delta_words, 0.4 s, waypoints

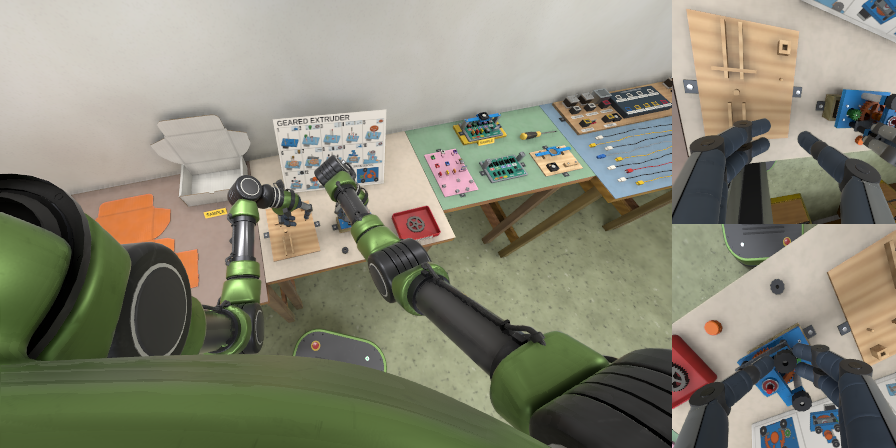R 51 844 453, -3 100 1, -98 -3 19, 21, tips 0 -19 144, 12 18 146, -12 19 146. L -123 824 434, 23 97 6, 94 -24 23, 29, tips 0 24 145, 12 -23 146, -12 -23 146. Base. Head 13 63. Camera 962, 0 89 45, 100 0 0

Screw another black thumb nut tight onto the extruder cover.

R away 1 ccw 58 close 1t500501500i500500500m500500500 L right 0 close 1t500500500i500500500m500500500 B500500500
